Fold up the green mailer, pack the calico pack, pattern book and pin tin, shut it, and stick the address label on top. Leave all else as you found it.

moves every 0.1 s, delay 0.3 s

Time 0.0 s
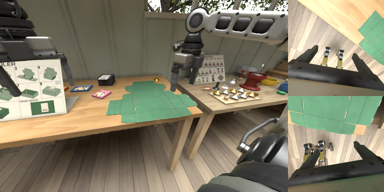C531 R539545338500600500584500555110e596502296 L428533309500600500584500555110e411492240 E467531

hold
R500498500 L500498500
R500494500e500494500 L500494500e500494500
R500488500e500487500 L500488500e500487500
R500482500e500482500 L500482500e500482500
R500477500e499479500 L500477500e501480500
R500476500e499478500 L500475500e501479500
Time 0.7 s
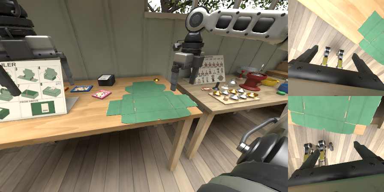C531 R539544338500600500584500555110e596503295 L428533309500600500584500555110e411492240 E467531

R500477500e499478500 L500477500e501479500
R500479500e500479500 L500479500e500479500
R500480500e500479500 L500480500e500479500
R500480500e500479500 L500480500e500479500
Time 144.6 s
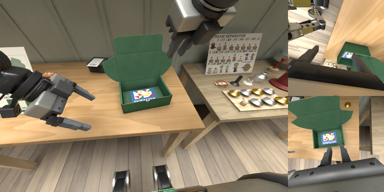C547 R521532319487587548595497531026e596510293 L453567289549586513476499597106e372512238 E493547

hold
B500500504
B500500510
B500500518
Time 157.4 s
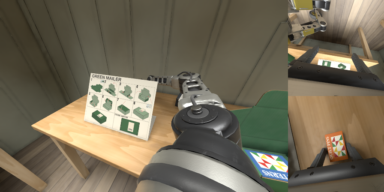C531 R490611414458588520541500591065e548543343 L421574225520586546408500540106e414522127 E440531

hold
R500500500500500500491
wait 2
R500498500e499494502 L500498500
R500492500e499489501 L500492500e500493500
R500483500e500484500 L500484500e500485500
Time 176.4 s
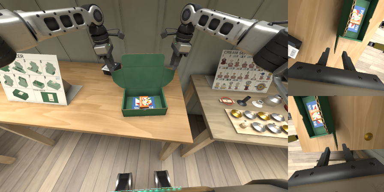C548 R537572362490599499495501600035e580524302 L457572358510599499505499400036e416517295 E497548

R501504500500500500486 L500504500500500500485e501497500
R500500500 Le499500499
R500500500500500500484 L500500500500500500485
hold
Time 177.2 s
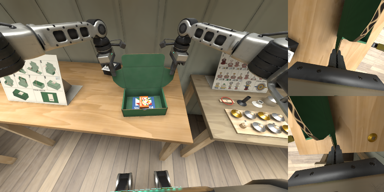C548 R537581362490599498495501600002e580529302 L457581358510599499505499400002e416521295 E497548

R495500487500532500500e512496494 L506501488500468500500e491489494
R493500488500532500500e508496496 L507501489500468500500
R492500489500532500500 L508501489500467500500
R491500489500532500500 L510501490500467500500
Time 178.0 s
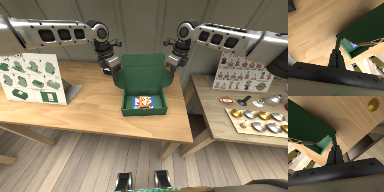C548 R534580353493599507569500572002e588526298 L461580349507599508575500434002e410515292 E497548

R487502492504531502500 L513503493504468498500e507492501
R487503492506530503500 L513504493506469498500
R488506490509528503500 L512506491509471498500
R492511485517520504500 L508512486517480498500
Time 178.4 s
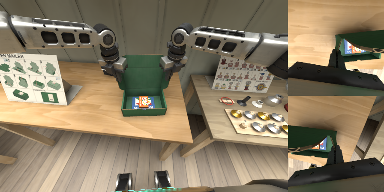C548 R529581349497599514595499532002e588526298 L466581346502599514597501477002e412512292 E497548

R498517480524509503500 L504517480525491499500
R501522478528501501500 L501522478528498501500
R503524480528498500500 L499524480528502503500
R504526483528496499500 L498526483528504504500
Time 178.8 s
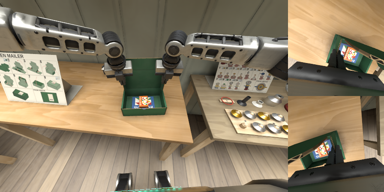C548 R524584344500595531600502493002e590527297 L471584342497595531599498517002e413508291 E497548

R504527486528496498500 L498526486527505505500e508547512
R504525490526495497500 L498525490525505506500e504559509
R504522493522495496500e495526497 L498521493522504506524e504555504
R502513496512497497500 L499512496513503504500e501531501
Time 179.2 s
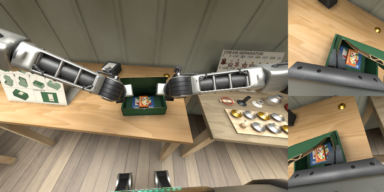C548 R525593336498572569600505497002e596537293 L471594333495572569599495512002e414513293 E497548

hold
hold
L499498498
L496491485498500498500e483504493
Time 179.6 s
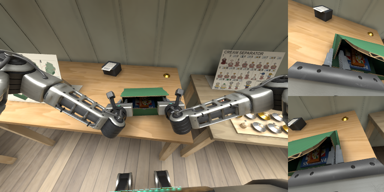C548 R526602332496547588600500504002e594547291 L470602329496547588600500505026e416534295 E497548

L489484474495500495505e470501486
L475486484489500488500e449483473
L465491501483501480503
L470494509481502473500e426483435
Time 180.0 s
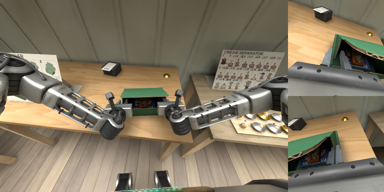C548 R526602332496547588600500504002e594547292 L470600327497548588600499504026e413535294 E497548

L482493510481503467503e441501431
Re501499500 L489492509482503468500e461502444
R500501500500500500500 L493492507485503471500e479494463
Re499499501 L496492505486503473500e491484480
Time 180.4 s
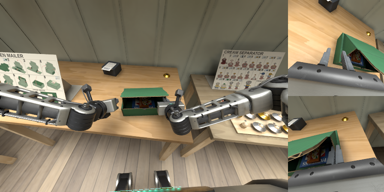C548 R526602332496547588600500504002e594547292 L458596324514565575596473506034e386527275 E497548

L497493504489501479500e496486490
L498494504495500489500e497500493
Le497511494
Le496514494
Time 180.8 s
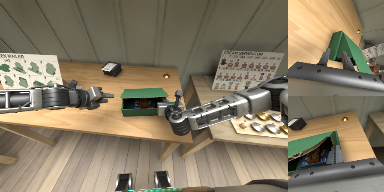C548 R526602332496547588600500504002e594548292 L454593327547568557575436514037e375525258 E497548

Re501498500 Le497515494
Le498516493
Le498515494
Le499516494
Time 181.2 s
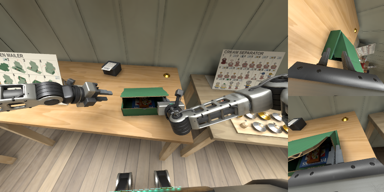C548 R526602332496547588600500504002e594547292 L454591328553565554569430517037e374527255 E497548

Le499516494
Le499514494
Le500514495
Le500513495
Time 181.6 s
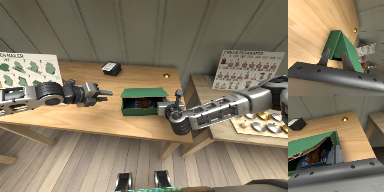C548 R526602332496547588600500504002e594547292 L454591328553565554569430517037e373535252 E497548

Le501515495
Le502517495
Le502516495
Le502515495
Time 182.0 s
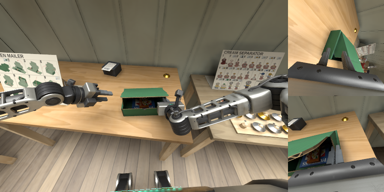C548 R526602332496547588600500504002e594547292 L454591328553565554569430517037e373541250 E497548

Le503516495
Le504518495
Le505520494
Le505519494
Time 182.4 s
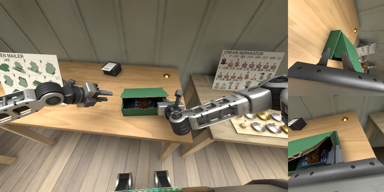C548 R526602332496547588600500504002e594547292 L454591328553565554569430517037e373547248 E497548

Le507520495
Le508523494
Le510525493
L502498498496500493500e511523492
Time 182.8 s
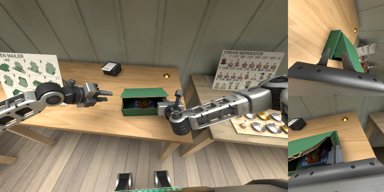C548 R526602332496547588600500504002e594547292 L454591328553565554569430517037e375556245 E497548

L506492493488502478500e506514491
L511486487481504466503e503509491
L516481482478504462500e505512490
L519478479478505460500
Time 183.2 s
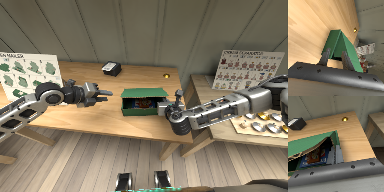C548 R526602332496547588600500504002e594547292 L454591327556564552566427519037e379566242 E497548

L518477478478505460500
L514480481481504466500
L508489490490502481500
hold
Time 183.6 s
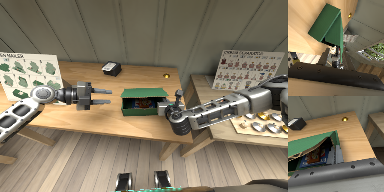C548 R526602332496547588600500504002e594547292 L460583320587537531522412541040e382572238 E497548

hold
hold
hold
hold
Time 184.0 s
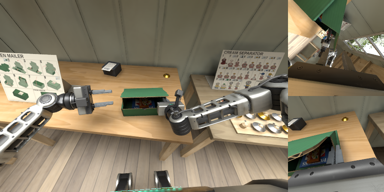C548 R526602332496547588600500504002e594547292 L464578315596512524497417556040e387578234 E497548

L501501500
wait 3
L514502504500501500493
L528504507500501500486
L530504508
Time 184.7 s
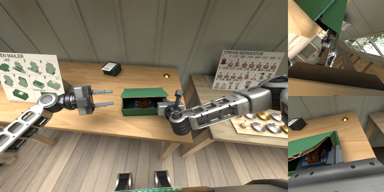C548 R526602332496547588600500504002e594547292 L464578315596512524497417556040e387578234 E497548

L525503506
L514501504500500500500
R500501500500500500511 L505500501500500500487
hold
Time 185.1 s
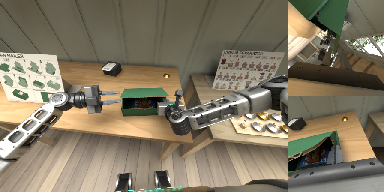C548 R526602332496547588600500504002e594547292 L473580317597512523497417556026e391581239 E497548

R499500500500500500513 L500501500500500500487
R499499499
R501498497499501501500
R506491485498501502500
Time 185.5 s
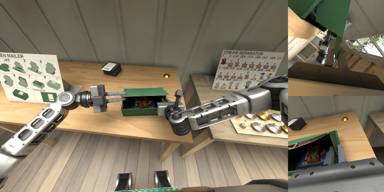C548 R526602332496547588600500504013e594547292 L477580318597512523497417556013e393582241 E497548

R512484475496499502500
R523487487491491502500
R529494505486483500493
R519501513488471493500
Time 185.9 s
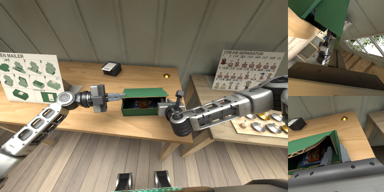C548 R527601329496549587600501504026e595547291 L477580318597512523497417555002e393582241 E497548

R503504513493461486492e521466475 Le500500500
R497506511495457483500e505463494 Le500500500
R496507510495457483496e491456509
R496507509497466487500e483460517
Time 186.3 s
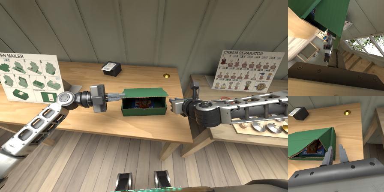C548 R536598328477562575596500529019e613534276 L477580318597512523497417555002e392582242 E497548

R496506507498477491500e480471518
R496508505498481492500e481482517
R492512506498486494495e485499516
R486518505499493498500e494522512 L500500500
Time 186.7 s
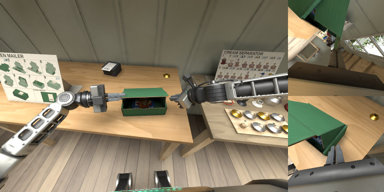C548 R535600332456574550561485577004e611517278 L477580318597512523497417556002e393582242 E497548

R486519503e500529507 L500502500506500501500
R493510502 L500505500518500501500
L501508500528500501500
L501509501533500501500
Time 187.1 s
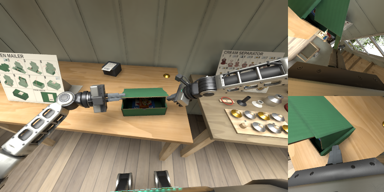C548 R531606335453579539543483589000e605517284 L477580318597512523498417556002e393582242 E497548

L501509502534500501500
L502508502534500501500
L502507503534499502500
L502505505534499501500
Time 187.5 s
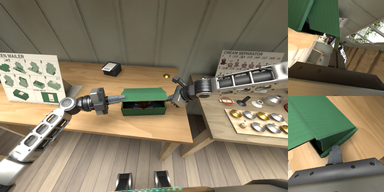C548 R530607336452579539543482588000e606521285 L477583318597505525499403523002e398588237 E497548

L501504508534499501500
L501503510535499501500
L501503510535499501500
L502504510534500501500
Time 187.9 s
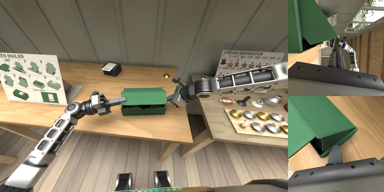C548 R529607336452578539543482588000e606521285 L477587319597494525501403475002e408595235 E497548

L501502508528500501500
L501500504515499500500
hold
hold
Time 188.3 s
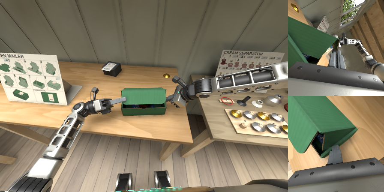C548 R529607336452578539543482588000e606521285 L476589323597485520502427432002e417598240 E497548

R500506499 L502493498483500499500e488498494
R502503498499500499500 L502488495464500498500
R510486496500500498500e509493489 L502487493460501498500
R516467493501499495525e520489476 L501489495466501498500
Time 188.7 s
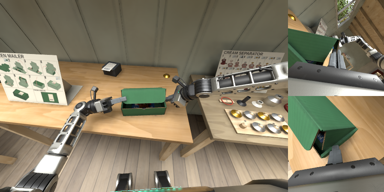C548 R529607336452578539543482588000e606521285 L477589323597483518504436423002e418598241 E497548

R512455489506494484500e517490478 L500493496479500499500
R503453486512490471530e503491494 L500497498491500499500
R498453487515489465500
R494455488515489465510
